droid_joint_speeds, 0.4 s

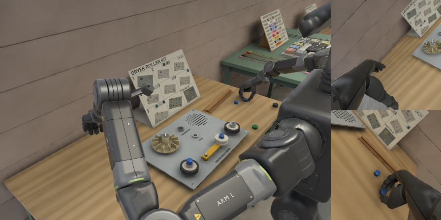R joints 75 78 -104 63 138 -36 -59, 440 -596 18, 0 0 -100, 96 29 0, 15, tips 15 31 124, 24 61 125, 6 60 125, -10 40 64, -21 39 57. L joints 59 73 -29 108 81 -86 14, 438 378 305, 0 0 -100, -97 25 0, 96, tips 15 12 123, 21 -106 124, 4 -106 125, -13 -107 122, -28 -104 102. Torso joints 358. Base. Camera -80 734 774, 55 -65 -52, -76 -65 -1

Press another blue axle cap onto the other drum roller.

[0.20, 0.18, -0.02, 0.40, -0.39, -0.02, 0.33, 1.00, -0.001, -0.004, 0.002, 0.000, -0.003, -0.001, 0.000, 0.000, 0.000, 0.000, -0.001, -0.010, 0.002, 0.000, -0.004, 0.00, 0.00, 0.00, 0.00, 0.00, 0.00, 0.00, 0.00, 0.000, 0.000, 0.000, 0.000, 0.000, 0.000, 0.000, 0.000, 0.000, 0.000, 0.000, 0.000, 0.000, 0.000, 0.000, 0.000, 0.000, 0.000, 0.000]
